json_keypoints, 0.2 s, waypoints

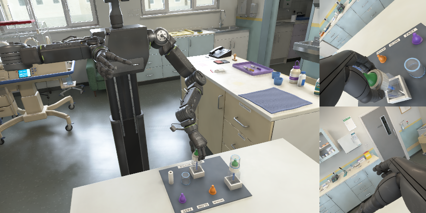R 527 -91 593, 70 65 -29, 70 -71 7, 81, tips 13 -10 103, 18 89 104, 3 90 105, -11 90 102, -24 88 86. L 512 200 116, 0 2 -100, -98 -18 -1, 36, tips 12 -14 104, 19 -62 105, 5 -62 105, -9 -36 47, -18 -35 43. Base. Camera 1230 -202 780, -85 28 -44, 35 93 -7
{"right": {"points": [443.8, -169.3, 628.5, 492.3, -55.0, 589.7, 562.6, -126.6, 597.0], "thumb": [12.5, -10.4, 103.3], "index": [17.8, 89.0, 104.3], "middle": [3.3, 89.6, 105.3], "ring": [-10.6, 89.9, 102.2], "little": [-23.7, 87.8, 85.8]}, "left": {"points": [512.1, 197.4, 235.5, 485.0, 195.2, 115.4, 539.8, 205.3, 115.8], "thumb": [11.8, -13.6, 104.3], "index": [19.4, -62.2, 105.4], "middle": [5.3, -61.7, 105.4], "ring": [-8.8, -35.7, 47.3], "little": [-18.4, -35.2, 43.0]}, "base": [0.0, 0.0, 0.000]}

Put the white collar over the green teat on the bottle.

{"right": {"points": [443.3, -168.6, 628.6, 491.9, -54.3, 589.7, 562.1, -125.9, 597.1]}, "left": {"points": [511.7, 198.5, 233.6, 492.9, 206.6, 113.6, 531.9, 193.9, 113.6], "thumb": [13.5, -35.3, 99.3], "index": [18.3, -52.2, 103.5], "middle": [5.1, -50.0, 101.6], "ring": [-9.0, -35.9, 47.2], "little": [-18.1, -35.2, 43.0]}, "base": [0.6, 0.1, 0.000]}
